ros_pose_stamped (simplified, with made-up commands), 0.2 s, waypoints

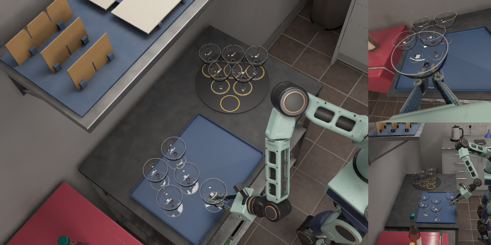R 351 446 93, 73 29 -62, 37 -93 0, 8. Camera -47 771 1623, 41 -26 -88, -67 -73 -9
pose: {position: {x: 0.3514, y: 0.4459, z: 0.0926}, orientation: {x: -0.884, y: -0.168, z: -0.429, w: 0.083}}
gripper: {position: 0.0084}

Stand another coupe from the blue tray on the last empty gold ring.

pose: {position: {x: 0.3607, y: 0.3967, z: 0.1026}, orientation: {x: -0.885, y: -0.162, z: -0.429, w: 0.079}}
gripper: {position: 0.0072}
